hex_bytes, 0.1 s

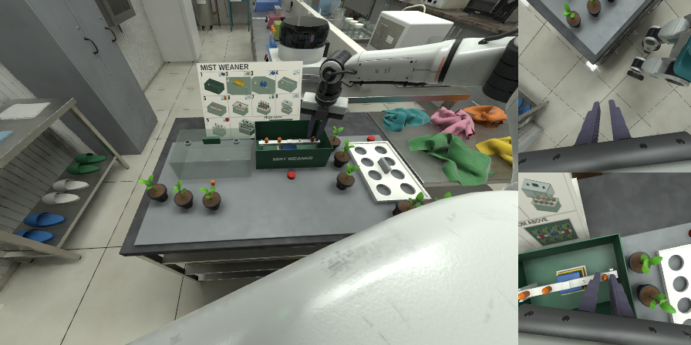R 207 429 518, 6 98 17, 95 0 -30, 20. L -425 238 8, -1 100 0, 83 1 -56, 20. Base. Head -23 52. Camera 528, 0 78 62, 100 0 0

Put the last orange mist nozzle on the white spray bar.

78C75F742800800800D7A800800800800800800D89800800800800800
